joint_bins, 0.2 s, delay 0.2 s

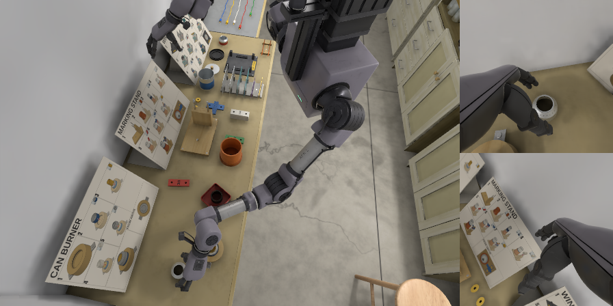R joints -15 135 127 74 -27 69, 509 -360 347, 0 0 -100, 100 0 0, 96, tips 15 -12 123, 26 105 124, 5 106 125, -16 106 122, -40 102 103. L joints 31 13 64 -16 -58 81, 670 455 44, 44 -15 -88, -33 -94 0, 89, tips 15 4 124, 25 -97 125, 5 -103 125, -11 -40 66, -27 -38 59. Torso joints 696. Base. Camera 538 579 1108, -16 -45 -88, -95 31 2

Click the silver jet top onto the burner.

128 128 128 128 128 128 255 128 128 128 128 128 128 128 128 128 128 128 128 128 128 128 130 127 120 125 133 131 189 128 123 128 128 131 128 128 126 128 128 128 128 128 128 128 128 128 128 128
